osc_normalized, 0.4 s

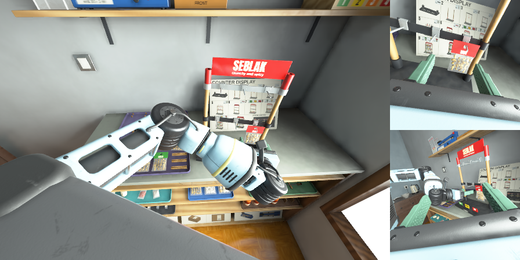R 362 -366 293, 40 90 19, 91 -40 -1, 101. L 543 -49 183, 96 19 -20, 19 -98 0, 75. Base. Head 21 42. Camera 111 29 585, 69 26 -67, 35 -94 0

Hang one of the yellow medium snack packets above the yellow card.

[0.000, 0.000, 0.000, 0.000, 0.000, 0.000, -0.84, -0.235, 0.364, -0.062, -0.121, 0.426, 0.032, -0.37, 0.000, 0.000, 0.000, 0.000, 0.000]
